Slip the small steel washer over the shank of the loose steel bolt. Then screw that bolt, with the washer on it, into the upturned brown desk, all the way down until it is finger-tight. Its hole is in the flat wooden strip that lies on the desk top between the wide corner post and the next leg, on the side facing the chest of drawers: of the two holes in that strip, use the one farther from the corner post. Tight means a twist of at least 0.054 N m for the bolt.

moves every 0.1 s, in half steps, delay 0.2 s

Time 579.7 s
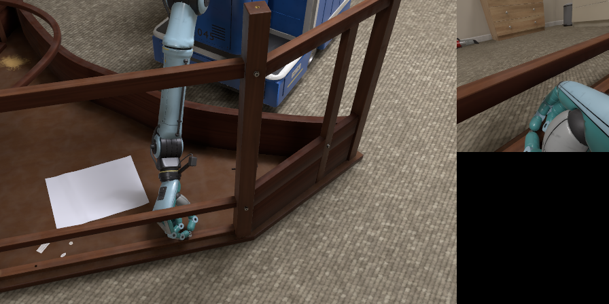C547 R478812460555574462444500417000t520543628i522566630m508552587r488548578l475546570e476679563

R502498503500552500500i502488493m500500496r500500496l501501497
R504498502500556500500m500500496
R505498503501558502500m500500496r500501497l500500497e564486487
R506498501501560502500m500500496r500501497l500500497
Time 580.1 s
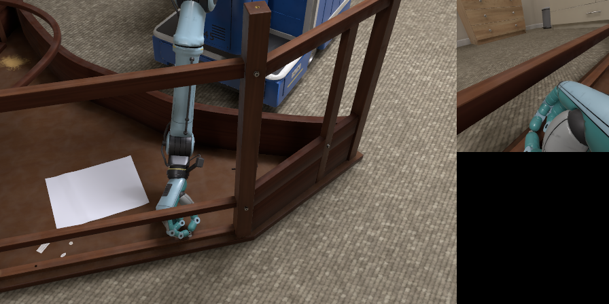C547 R478812460546574451427500431000t520544629i522565630m508552581r488548573l475548566e482678564

R506498501501562502500
R506498501501564502500m500501497r500501497l500501497
R506498501503568500500
R506498501504570502500
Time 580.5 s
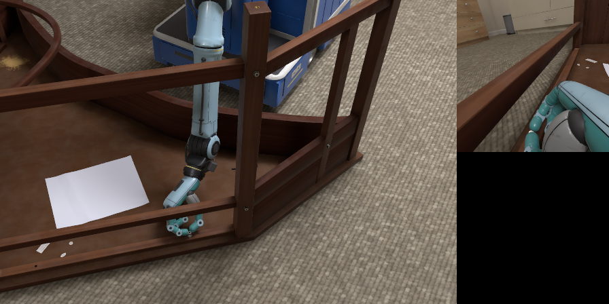C547 R478812460527574439408500460000t520543629i522565630m508552577r488548570l475548563e492676562

R507498499504570502500t502514492m500500499r499501498l500501499
R507498499503564500500
R504498499501544502500
Rr500502499
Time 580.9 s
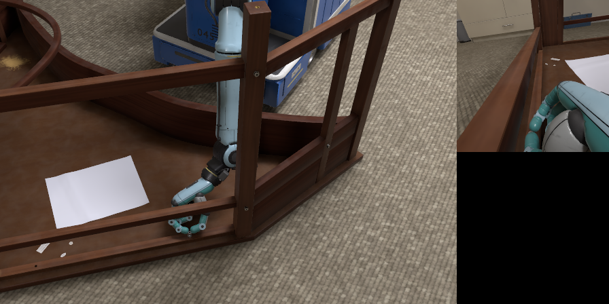C547 R478812460501575434400500499000t520543629i522565630m508553575r488550567l474549561e504677556

R500500497501508502500
R499500498
hold
hold
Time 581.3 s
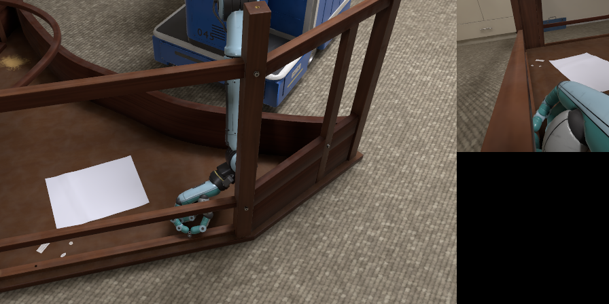C547 R478812460491576435401500513000t520543629i522565630m508553575r488551566l474550560e509680556

Rt501507496i501494497
R499498498500496500500t499500500i500499500
R495498497500474500500t500499500i500501500
R493500495500450500500t500499500e455474511
R493500498500432500500t501498500i500502500e435476524
R494502502500430500500i500502500
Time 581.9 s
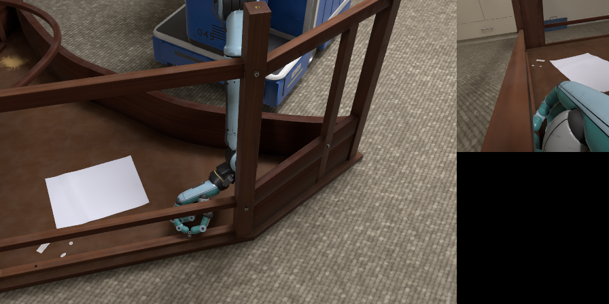C547 R478812460493576435400500510000t520542629i522565630m508553575r488551566l474550560e509679555

R496500501499434498500t500496500i499504500
R496500501500438497500t500497500m500500501r500500501
R497500500500440497500t500500499i499503500m500499506r500499502l500499502
R494500499500440500500t500502499i500502500m500499507r500497507l501497507e435510531
